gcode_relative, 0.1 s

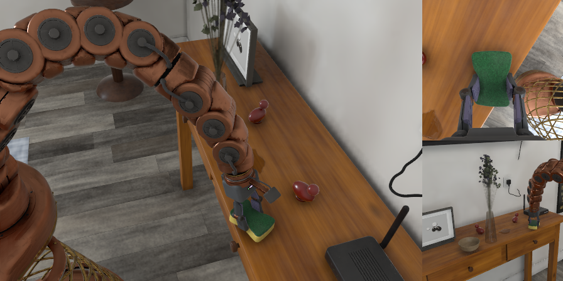R 345 -528 31, -2 -29 -96, -97 25 -5, 44. Camera -174 -691 793, 64 34 -69, 47 -88 1

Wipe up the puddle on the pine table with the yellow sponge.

G91 G1 X6.3 Y4.6 Z6.4 A0.2 B0.0 C3.1 S41.7
